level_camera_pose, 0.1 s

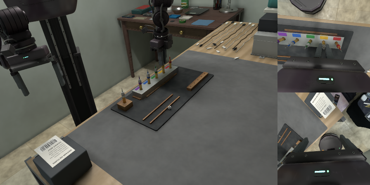R -348 319 594, 12 99 -13, -98 10 -15, 110. L 55 447 942, -2 100 2, 66 0 75, 12. Base. Camera 539, -7 54 84, 99 13 0
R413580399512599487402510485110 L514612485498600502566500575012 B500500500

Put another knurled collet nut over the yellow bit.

R413580398 L514612485500600500566500575000
